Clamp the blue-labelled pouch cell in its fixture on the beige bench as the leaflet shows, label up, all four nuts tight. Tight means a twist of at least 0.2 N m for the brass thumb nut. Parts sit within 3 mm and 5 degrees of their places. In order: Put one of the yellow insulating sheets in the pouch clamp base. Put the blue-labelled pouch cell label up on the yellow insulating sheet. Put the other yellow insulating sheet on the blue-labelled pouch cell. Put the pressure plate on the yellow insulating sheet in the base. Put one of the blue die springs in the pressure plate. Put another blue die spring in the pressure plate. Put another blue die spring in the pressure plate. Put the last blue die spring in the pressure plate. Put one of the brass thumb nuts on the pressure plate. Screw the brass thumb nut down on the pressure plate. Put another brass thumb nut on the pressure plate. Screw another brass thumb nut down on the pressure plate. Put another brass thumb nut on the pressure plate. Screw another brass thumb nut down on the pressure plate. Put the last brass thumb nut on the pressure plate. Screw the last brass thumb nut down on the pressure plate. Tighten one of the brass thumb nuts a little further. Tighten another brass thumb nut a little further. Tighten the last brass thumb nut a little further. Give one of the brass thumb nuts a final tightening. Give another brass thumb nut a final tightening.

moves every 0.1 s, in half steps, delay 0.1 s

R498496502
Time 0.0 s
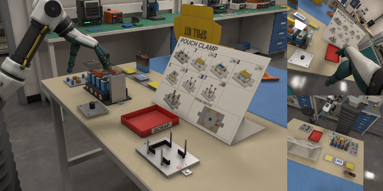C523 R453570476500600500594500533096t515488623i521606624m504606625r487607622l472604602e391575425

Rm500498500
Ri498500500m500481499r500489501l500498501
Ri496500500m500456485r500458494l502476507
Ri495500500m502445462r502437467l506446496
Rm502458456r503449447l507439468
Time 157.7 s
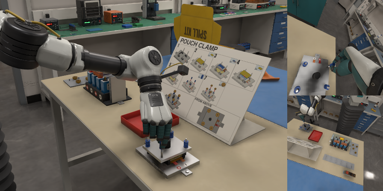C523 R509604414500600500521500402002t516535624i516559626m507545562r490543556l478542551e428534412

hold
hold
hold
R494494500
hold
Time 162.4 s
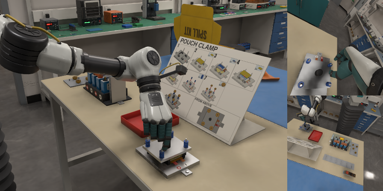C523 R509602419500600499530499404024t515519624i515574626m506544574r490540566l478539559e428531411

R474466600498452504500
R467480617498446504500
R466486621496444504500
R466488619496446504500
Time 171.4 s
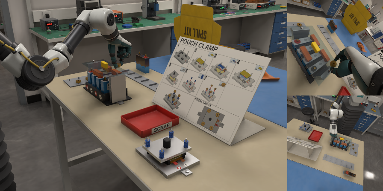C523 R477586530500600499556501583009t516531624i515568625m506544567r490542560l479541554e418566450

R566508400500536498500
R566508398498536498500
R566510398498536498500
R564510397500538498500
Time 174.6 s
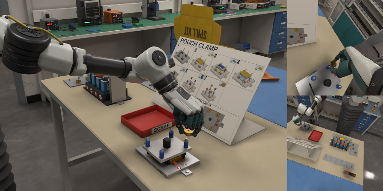C523 R529603426500600500590499457010t515531624i515568626m507544568r490542560l479540554e428537415

R488498501
R490498503500500502500
R492502501
R494506500
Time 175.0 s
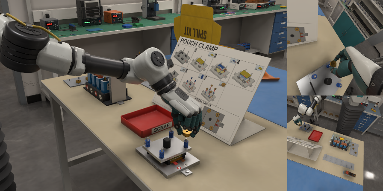C523 R528604426499600500590501457010t515531624i515568626m507544568r490542560l479540554e428537415

R496506500
R496506502
R494506502
R494504500
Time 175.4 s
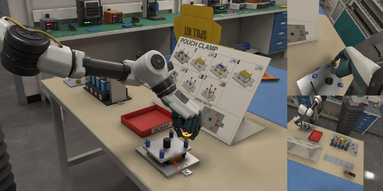C523 R528607426499600500590501457010t515531624i515568626m507544568r490542560l479540554e427540416

R494502500
hold
hold
R496496500500500498500t501503500i500497499
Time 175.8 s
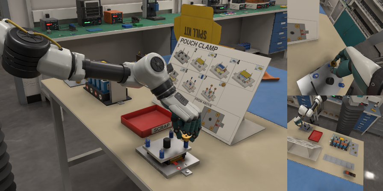C523 R528607426499600500590501457010t515531624i515568626m507544568r490542560l479540554e427541417

Rt500501500i500499500
R498494502t500499500i500501500
R500494502t500497500i500503500
R500494502t500496500i500504500
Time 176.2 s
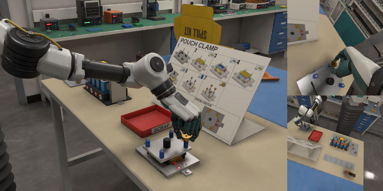C523 R528607426500600500590500457012t514529624i515569626m507544568r490542560l479540554e427541417

Ri500503500
Ri500501500
Rt500498500i500499500m500500502r500500502l500500502
Rt501498500m500500504
Rt501498500m500500504l500500503
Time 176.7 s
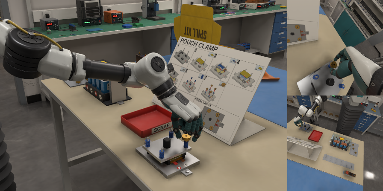C523 R528607427500600500590500457017t515525624i515571626m507544570r490542561l479540556e427541418

Rr500500502
R496494500t500499500m500500502r500500502
Rr500500502l500500501
R496494500m500500502
Rr500499501l500499501
Rr500499501
Rt500505500i500494500r500499502l501499501
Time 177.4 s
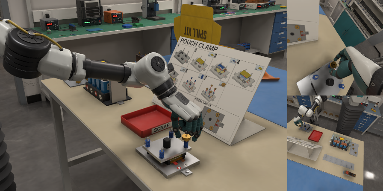C523 R529607427500600500590500457018t515524624i515571626m507543574r490541565l478539559e427541418

hold
Rt500505500i500494500
Rt499500500i500494500
Rt500503499i500496499
Rt501508498i501492498m500500497r500500498l500500498
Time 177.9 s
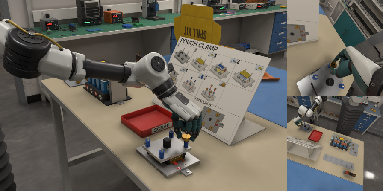C523 R529607426500600500590500457012t515527624i515565626m507543574r490541566l479539559e427541418

Rt501510498i501491497r500500497l501500497
Rt501510498m500500497
Ri502491498m500500497r500500497l501501497
Rm500500497r500500497
Rm500500497l500500498
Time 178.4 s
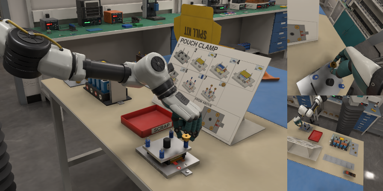C523 R529607426500600500590500457011t515528624i515565626m507544570r490541562l479540556e427541418

Ri501490497m500500497r500500497l500500498
hold
Rt501504499i501496499m500500502r500500502l500500502
Rt500496500i501505500m500500504r500500504
Rt498496500i502505500m500500505r500500504l501500504
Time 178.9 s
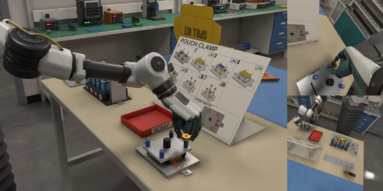C523 R529607426500600500590500457011t515528624i516565626m507544568r490540561l479540555e427541418

Rt493497500i507503500r500500503
Rt487502500i512497500m500500503l501500502
Rt485507500i514493500r500500502l500500502
Rt490509500i509492500m500501502r500500502
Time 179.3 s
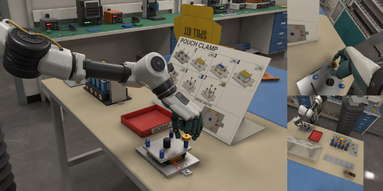C523 R529607427500600500590500457016t508525625i523568626m507544573r490540564l479540558e427541418

Rt498509500i502492500
Rt506510499i496490498m500501501
Rt508510499i493489497m500500501r500500501l500500501
Rt509505500i495493498
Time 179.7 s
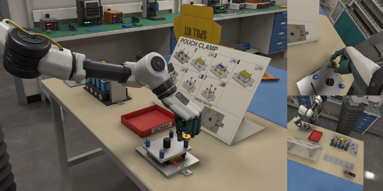C523 R529607427500600500590500457001t501535625i530558626m507545575r490540566l479539559e427541418

Ri495494498
Rt509504499i495495498r500500501
Rt510505499i494495498m500500501
Rt511505498i493495497
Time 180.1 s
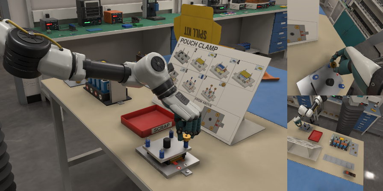C523 R529607427500600500590500457004t503533625i527560626m507544575r490540567l479539560e427541418

Rt512506498i493494497
Rt512507497i494493497
Rt511509497i495492497
R496494500
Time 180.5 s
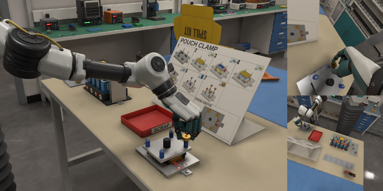C523 R529607426500600500590500457010t511529625i519564626m507544576r490540568l479539560e427541418

Rt504499500i497501500
Rt502496500i498504500
Rt501496500i499505500
Rt496497500i504503500l501500501
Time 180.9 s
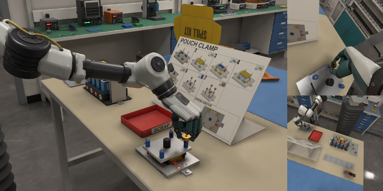C523 R529607426500600500591500457014t516526625i515567626m507544576r490540568l479539560e427541418

Rt489501500i511500500
Rt483506500i515495500
Rt485508500i513492500
Rt494509500i506492500
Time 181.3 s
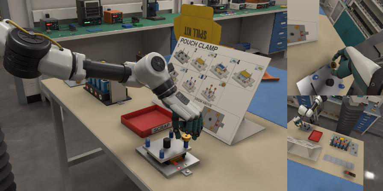C523 R529607426500600500590500457013t503527625i528566626m507544576r490540568l480539561e427541418

Rt503510499i498491499
Rt508511499i494489498
Rt509506500
Rt509505500i496494498
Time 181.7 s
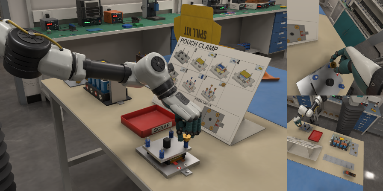C523 R529607426500600500590500457001t501535625i529558626m507544576r490540568l480539561e427541418

Rt509505499i495494497
Rt509505498i494495497
Rt510505498i493495497
Rt512506498i493494498
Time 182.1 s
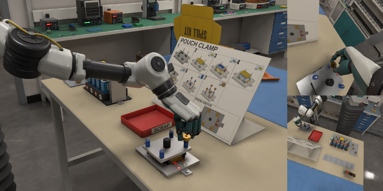C523 R529607426500600500590500457005t504532624i526560626m507544576r490540568l480539561e427541418

Rt512507498i493494498
Rt512509498i494493498
Rt510510497i496491497
Rt505500500i496501500
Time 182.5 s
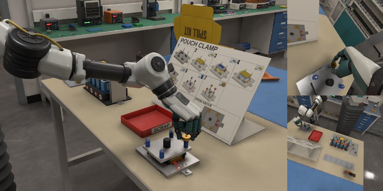C523 R529607426500600500590500457010t513528625i517564626m507544576r490540568l480539561e427541418

Rt502497500i498504500
Rt502496500i499505500
Rt498497500i502504500
Rt491499500i508501500
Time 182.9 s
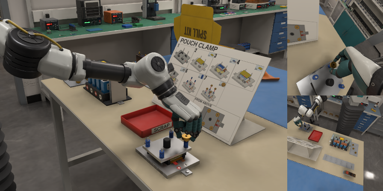C523 R529607427500600500591500457016t517525625i515568626m507544576r490540568l480539561e427541418

Rt485504500i514496500
Rt484508500i515493500
Rt490509499i509492499
Rt499509499i501491499
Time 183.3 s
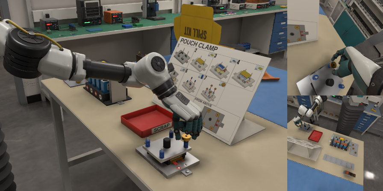C523 R529607426500600500590500457010t500529625i531564626m507544576r490540568l480539561e427541418

Rt507510499i495490498
Rt509510499i494490498
Rt509505500i495494498
Rt509505500
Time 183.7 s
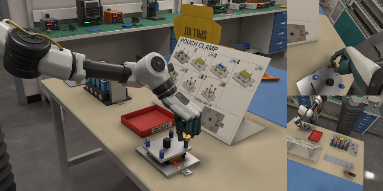C523 R529607426500600500590500457001t501535624i529558626m507544576r490540568l480539561e427541418

Rt510504499i495494497
Rt511505498i494495497
Rt512505498i493495497
Rt512507498i493494498
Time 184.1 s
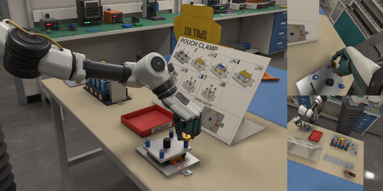C523 R529607426500600500590500457007t506531624i524562626m507544576r490540568l480539561e427541418

Rt511508498i493493498
Rt510509498
Rt508510497i497491497
Rt504498500i498502500
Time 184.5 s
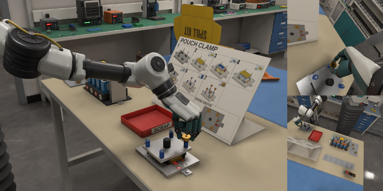C523 R529607426500600500590500457010t515529625i516564626m507544576r490540568l480539561e427541418

Rt502495500i498505500
Rt500496500i500505500
Rt494498500i505503500
Rt487502500i512499500
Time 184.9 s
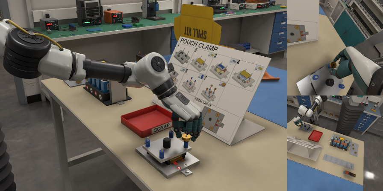C523 R529607427500600500590500457017t515524625i516569626m507544576r490540568l480539561e427541418

Rt484506500i516494500
Rt488509500i512492500
Rt496509499i505491499
Rt504510499i497490498
